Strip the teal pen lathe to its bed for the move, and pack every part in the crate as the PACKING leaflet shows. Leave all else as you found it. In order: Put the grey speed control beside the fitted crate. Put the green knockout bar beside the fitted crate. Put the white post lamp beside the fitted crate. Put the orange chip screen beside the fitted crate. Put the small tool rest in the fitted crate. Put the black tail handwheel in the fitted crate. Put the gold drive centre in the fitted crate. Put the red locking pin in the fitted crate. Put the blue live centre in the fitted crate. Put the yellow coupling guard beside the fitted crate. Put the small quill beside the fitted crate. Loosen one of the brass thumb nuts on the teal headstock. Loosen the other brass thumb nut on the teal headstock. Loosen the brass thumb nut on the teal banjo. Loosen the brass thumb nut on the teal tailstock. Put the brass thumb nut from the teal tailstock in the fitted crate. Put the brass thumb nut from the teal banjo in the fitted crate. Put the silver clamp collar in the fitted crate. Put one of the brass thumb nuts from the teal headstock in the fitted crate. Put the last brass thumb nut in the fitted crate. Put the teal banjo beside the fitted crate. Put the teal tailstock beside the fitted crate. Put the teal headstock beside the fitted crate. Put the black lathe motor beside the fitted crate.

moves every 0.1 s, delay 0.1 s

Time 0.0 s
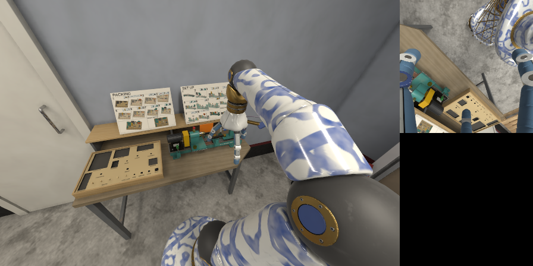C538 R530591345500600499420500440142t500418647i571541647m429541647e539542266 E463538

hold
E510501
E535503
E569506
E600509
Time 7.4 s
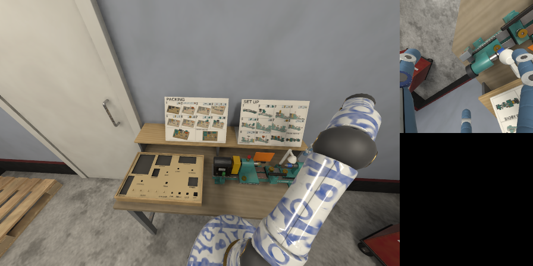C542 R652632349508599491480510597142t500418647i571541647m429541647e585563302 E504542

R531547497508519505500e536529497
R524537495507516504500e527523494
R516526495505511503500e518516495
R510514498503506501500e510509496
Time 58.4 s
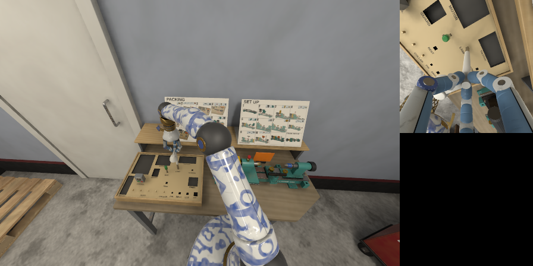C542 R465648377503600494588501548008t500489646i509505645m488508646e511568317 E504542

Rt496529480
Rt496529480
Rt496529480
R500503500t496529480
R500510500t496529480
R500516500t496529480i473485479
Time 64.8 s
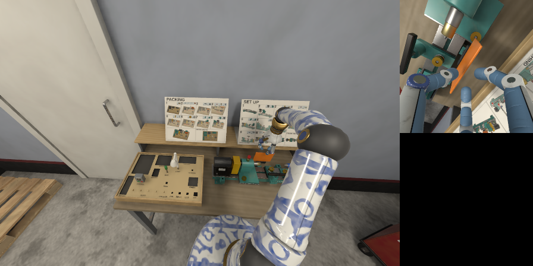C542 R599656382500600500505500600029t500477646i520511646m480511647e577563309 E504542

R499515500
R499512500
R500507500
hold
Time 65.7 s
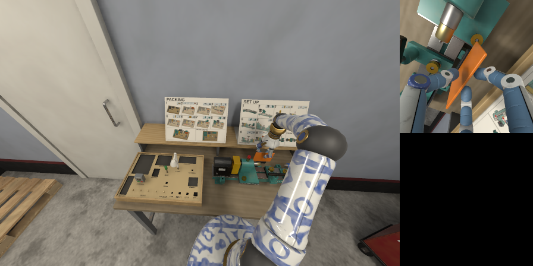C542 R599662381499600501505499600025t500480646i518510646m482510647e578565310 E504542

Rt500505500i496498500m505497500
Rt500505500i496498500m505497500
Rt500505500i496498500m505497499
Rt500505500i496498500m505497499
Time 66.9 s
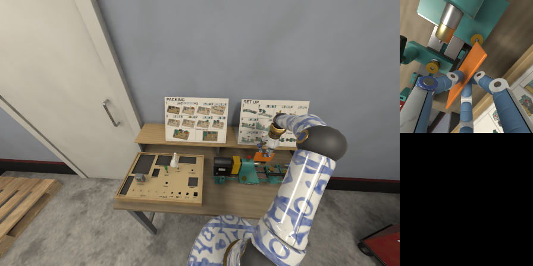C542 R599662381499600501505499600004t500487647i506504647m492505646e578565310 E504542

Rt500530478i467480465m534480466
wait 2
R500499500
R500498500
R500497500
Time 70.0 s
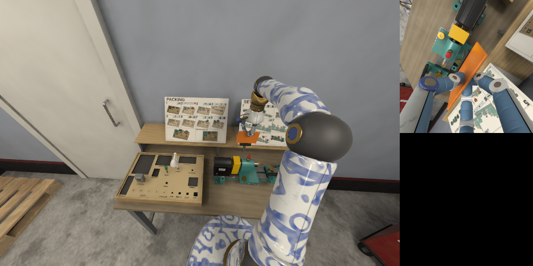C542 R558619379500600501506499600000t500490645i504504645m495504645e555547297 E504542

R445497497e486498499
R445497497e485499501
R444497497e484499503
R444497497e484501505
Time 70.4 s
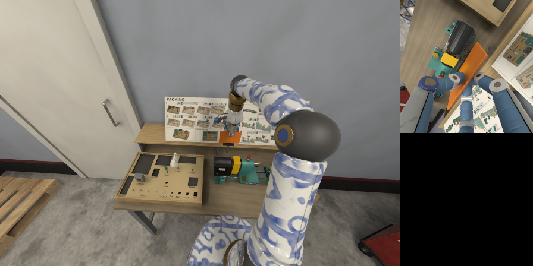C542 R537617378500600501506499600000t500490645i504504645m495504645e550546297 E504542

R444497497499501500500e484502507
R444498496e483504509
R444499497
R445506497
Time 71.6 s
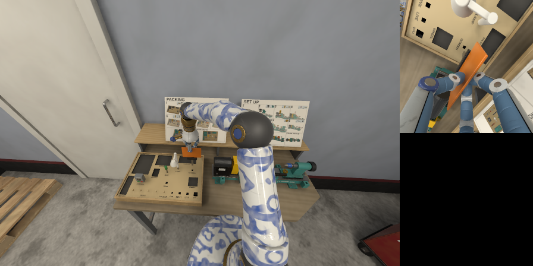C542 R489647375501600500506500600000t500490645i504504645m495504645e532556312 E504542

R501521500
R501510499
hold
hold
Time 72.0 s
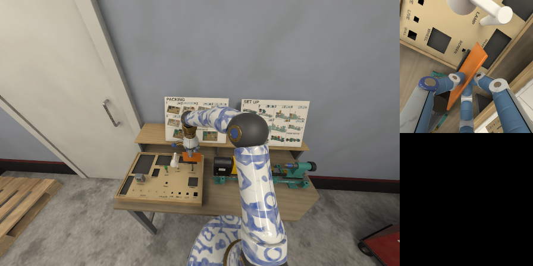C542 R489656375500600500506500600000t500490645i504504645m495504645e531558315 E504542

hold
R500502499501500500500
R499505498
R498505497
R498504498
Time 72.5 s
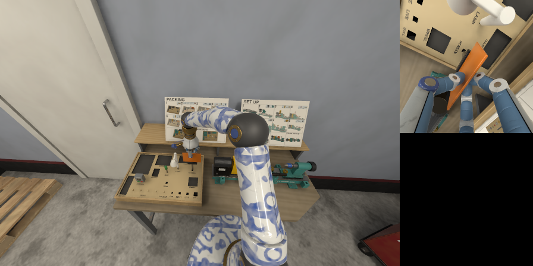C542 R489657375500600501506499600000t500490645i504504645m495504645e531558314 E504542

R499502499501499501500
hold
R500499499500500500500
hold
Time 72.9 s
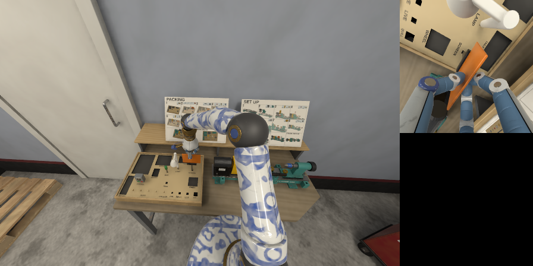C542 R489658374500600502506498600000t500490645i504504645m495504645e531558314 E504542

R500500500
hold
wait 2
R500500500
R500502500
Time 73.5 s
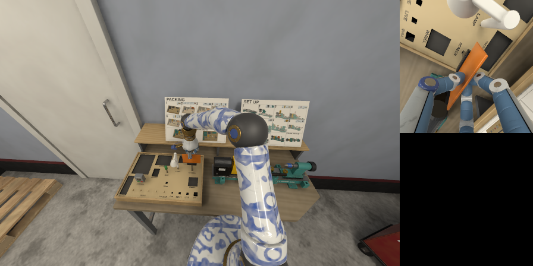C542 R489658374500600501506499600000t500490645i504504645m495504645e531558314 E504542

R500503500
R500504499
R500505499
Rm532480467
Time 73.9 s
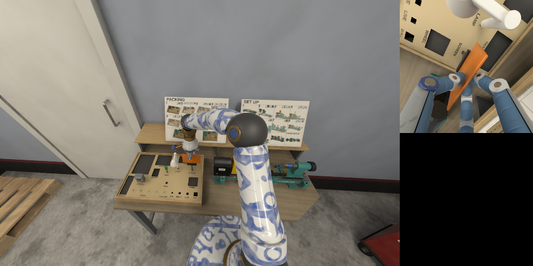C542 R488659374500600502506498600000t500490645i504504645m495504645e531558315 E504542

hold
hold
R501501500e504502502
R501498500
R501495500
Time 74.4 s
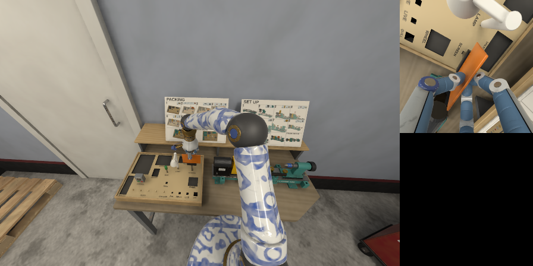C542 R489659374500600502506498600000t500490645i504504645m495504645e531558315 E504542

R500493500
R500495500
R500498500
hold
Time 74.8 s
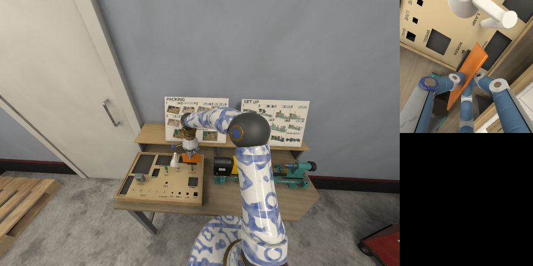C542 R489657374500600501506499600000t500490645i504504645m495504645e532558314 E504542

hold
R500501500
R500503500
hold
R500500500500499500500
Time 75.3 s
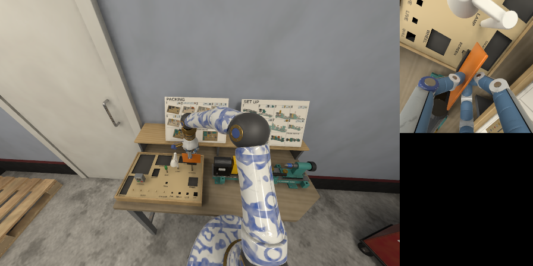C542 R489657374500600501506499600000t500490645i504504645m495504645e532558315 E504542

hold
hold
R500501500
R500502500
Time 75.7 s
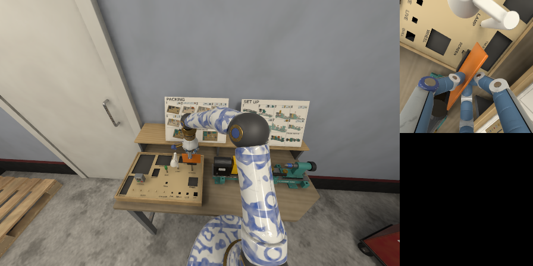C542 R489658374500600501505499600000t500490645i504504645m495504645e532558315 E504542

R500503500
R500503500
R500503500
R500505500
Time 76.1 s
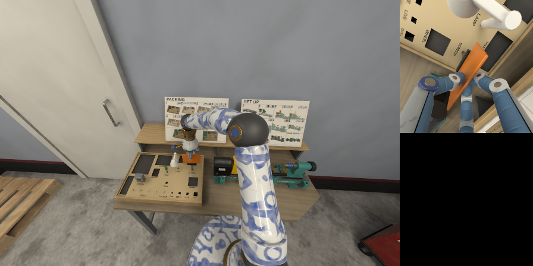C542 R489659374500600501505499600000t500490645i504504645m495504645e532559315 E504542

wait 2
R500501500
R500498500
R500495500
R500493500
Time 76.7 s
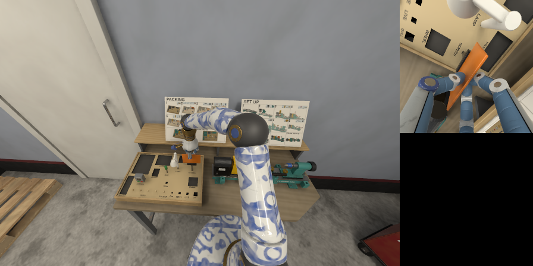C542 R488658374500600501505499600000t500490645i504504645m495504645e532558315 E504542

R501494500
hold
hold
hold
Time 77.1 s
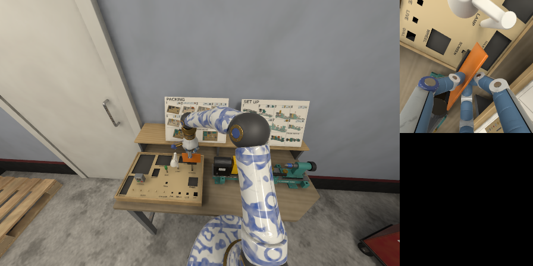C542 R489657374500600501505499600000t500490645i504504645m495504645e532558314 E504542

hold
R500502499
R500505499500501501500
hold
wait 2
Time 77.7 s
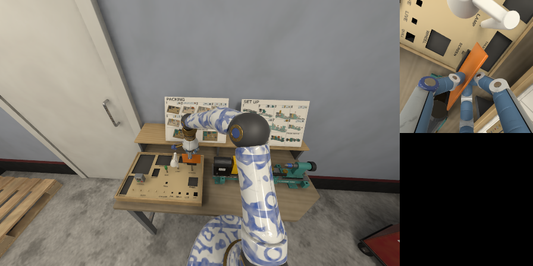C542 R489658374499600501506499600000t500490645i504504645m495504645e532558315 E504542

R501500500
R501501500
R501502500
R500503500
R500504500
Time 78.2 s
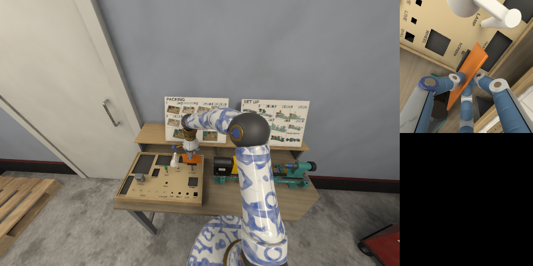C542 R489659374499600501506499600000t500490645i504504645m495504645e532558315 E504542

R500505500
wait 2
R501501500
R501498500
R500495500
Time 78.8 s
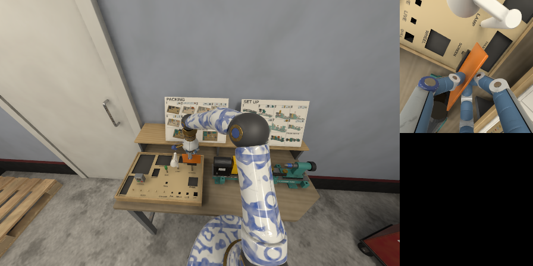C542 R489659374499600502506499600000t500490645i504504645m495504645e532558315 E504542

R500493499
R500495499
hold
hold
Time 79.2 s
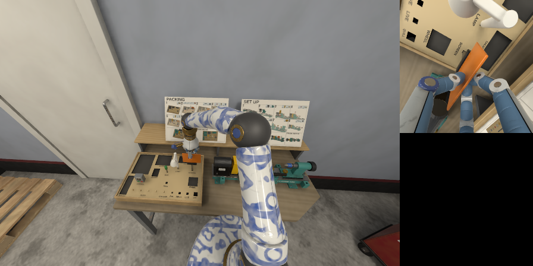C542 R489657374499600501506499600000t500490645i504504645m495504645e532558314 E504542

hold
R499501500500499500500
R499503501
hold
R500501500
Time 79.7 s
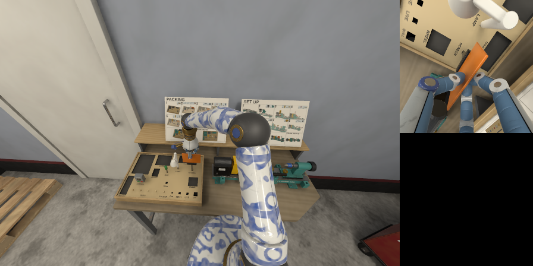C542 R489657374499600501505499600000t500490645i504504645m495504645e532558315 E504542

hold
hold
R500500500500500499500
R500500499
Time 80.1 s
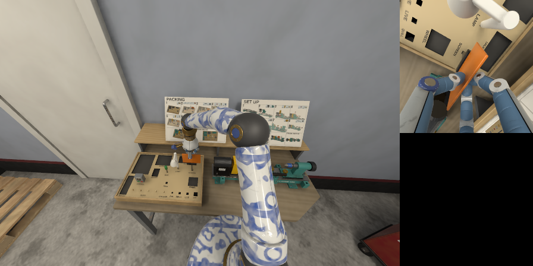C542 R489658374499600501505499600000t500490645i504504645m495504645e532558315 E504542

hold
hold
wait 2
R499500501
R499501501
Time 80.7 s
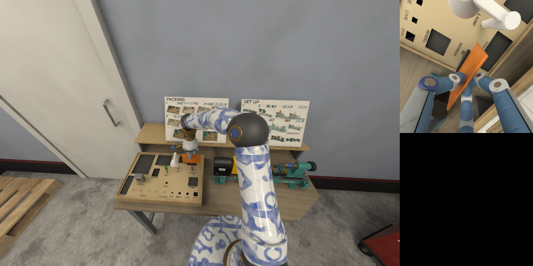C542 R488658374500600501505499600000t500490645i504504645m495504645e531558315 E504542

R500503500
R501504500
R501504500
R500504500
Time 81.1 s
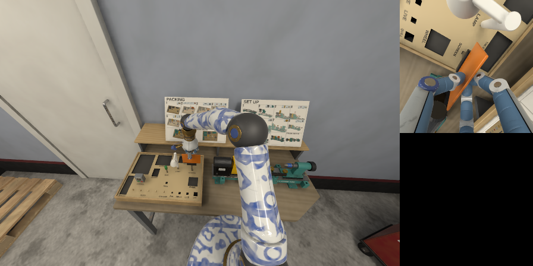C542 R488659374500600502505498600000t500490645i504504645m495504645e531559315 E504542

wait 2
R501501500
R501498500
R500495500
R500493500
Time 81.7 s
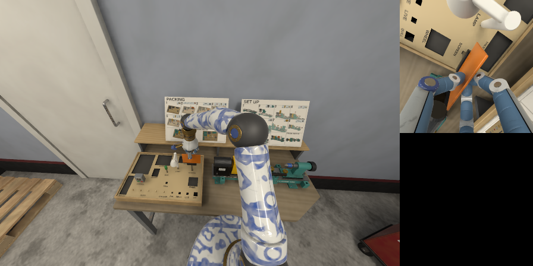C542 R488658374500600501505499600000t500490645i504504645m495504645e531558315 E504542

R500494499
hold
hold
R500500500
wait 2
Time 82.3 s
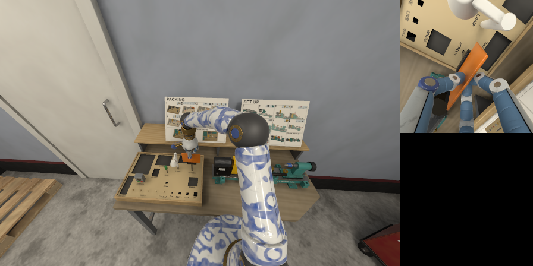C542 R488657374500600501505499600000t500490645i504504645m495504645e531558314 E504542

hold
R500500500
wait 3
R501502499
R502503499500500501500
R502502499
hold
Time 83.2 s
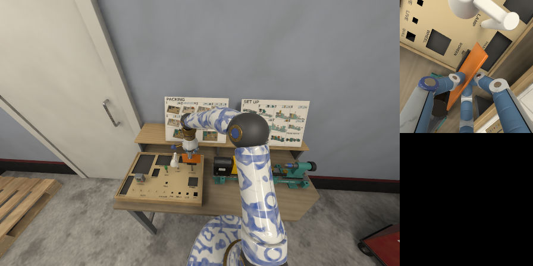C542 R489658374499600501505499600000t500490645i504504645m495504645e532558314 E504542

hold
hold
R500501500
R500502500
R500502500
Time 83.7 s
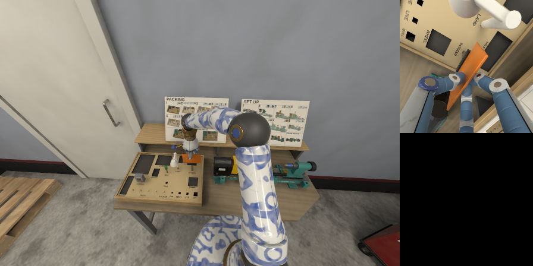C542 R489658374499600501505499600000t500490645i504504645m495504645e532558314 E504542

R500503500
R500504499
R500503499
R501501500
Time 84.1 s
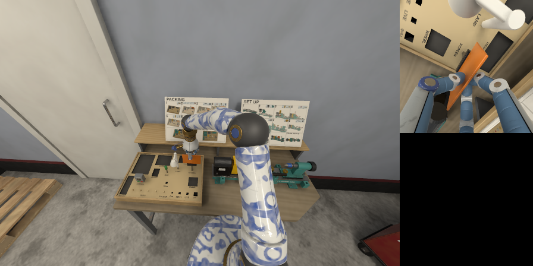C542 R489660374499600501505499600000t500490645i504504645m495504645e532558315 E504542

hold
hold
hold
R500507500
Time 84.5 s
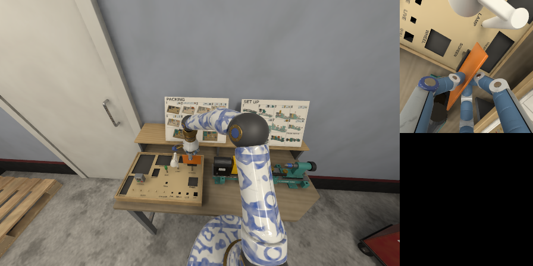C542 R489660374499600501505499600000t500490645i504504645m495504645e532559315 E504542

R500515500
R500517500
R500515500
R500508500
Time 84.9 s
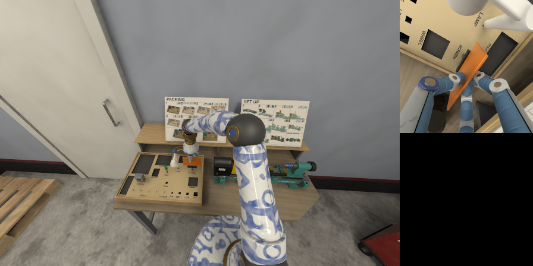C542 R489666374499600501505499600000t500490645i504504645m495504645e531560317 E504542

hold
R500501499
hold
Rt500523486i474484477m526484478
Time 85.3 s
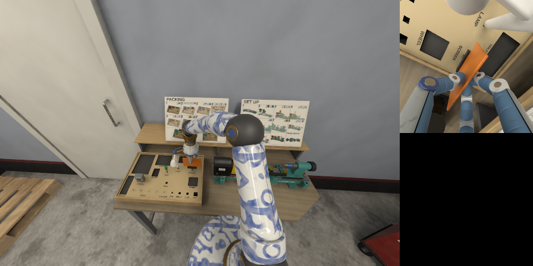C542 R489667374499600501505499600000t500490645i504504645m495504645e531561318 E504542

Rt500508496i490494494m510494494
Rt500499500i501500500m499500500
Rt500499500i501500500m499500500
Rt500499499i501501499m499500499
Rt500499499i501501499m499501499
Rt500495500i506503500m495503500
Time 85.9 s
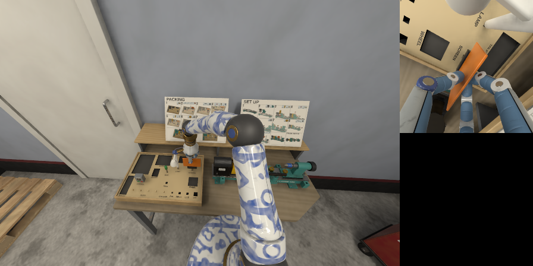C542 R489667374499600501505499600004t500487646i507505645m492505645e531561318 E504542

Rt500488500i512506501m490505501
Rm490505501
Rt500495501i508504501m492504501
hold
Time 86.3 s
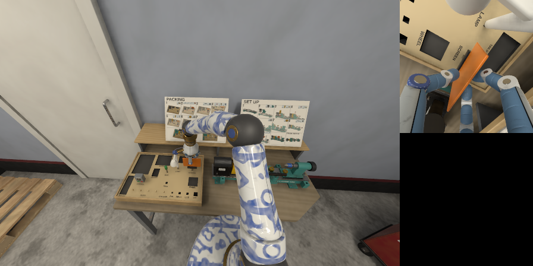C542 R489667374499600501505499600023t500477646i516510646m485509646e531561318 E504542

Rm498501501
Ri501500500
hold
hold
